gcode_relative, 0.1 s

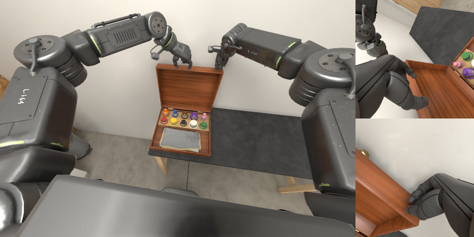R 728 -115 1211, 0 0 -100, 100 -1 0, 5, tips 13 31 104, 18 48 106, 3 48 105, -11 49 102, -23 50 92. L 637 58 1259, 38 0 -93, 1 100 0, 28, tips 13 -11 104, 13 -67 106, 5 -37 63, -8 -34 56, -18 -33 50. Base. Head 8 55. Camera 128 10 1574, 56 8 -82, 14 -99 0

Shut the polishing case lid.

T1 G91 G1 X0.1 Y0.0 Z-1.1 A0.0 B0.0 C0.0 S5.1
T2 G91 G1 X0.0 Y0.0 Z0.0 A0.0 B0.0 C0.0 S28.1
